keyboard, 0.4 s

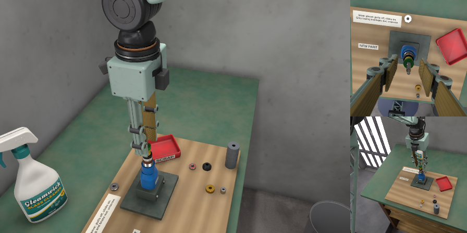R -76 489 524, 0 100 0, 32 0 95, 48. Camera 727, 0 62 78, 100 0 0

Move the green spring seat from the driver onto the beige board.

> x32
